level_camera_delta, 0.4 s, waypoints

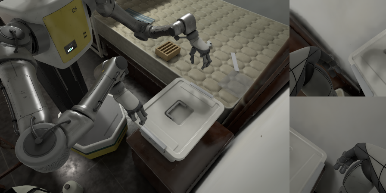R -29 645 384, 13 98 -12, 70 -18 -69, 56, tips 12 13 134, 26 85 136, 6 85 135, -11 44 71. L 310 647 729, 12 99 -12, -70 17 69, 56, tips 12 -13 134, 26 -86 136, 6 -85 135, -11 -44 71. Base. Camera 993, 1 79 61, 100 -1 0

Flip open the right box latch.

R500500500500500501494t500503500i500500499m501500500r500500500 L499500500500500499494t500497500i500500499m501500500r500501500 B500500500
